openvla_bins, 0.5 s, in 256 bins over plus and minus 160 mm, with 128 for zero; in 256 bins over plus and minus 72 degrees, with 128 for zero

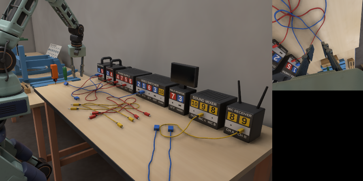R -372 -109 1390, -9 88 47, -89 14 -44, 34. Base. Camera 415, 0 -95 -30

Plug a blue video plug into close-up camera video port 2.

53 119 174 134 81 119 63 128 128 128
